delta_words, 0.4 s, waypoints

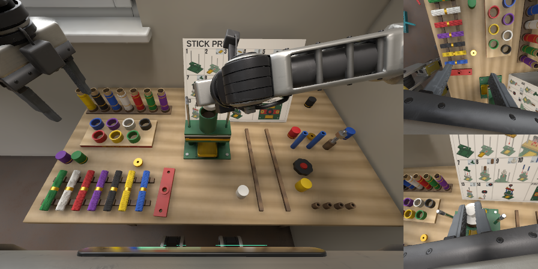R 25 291 332, -18 71 68, 97 0 25, 16. L -261 226 239, 0 100 0, 34 0 94, 69. Base. Head 0 55. Camera 536, 0 82 57, 100 0 0

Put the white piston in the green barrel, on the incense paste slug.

R left 4 down 13 near 5 tipaway 0 close 5 L right 0 B499500500
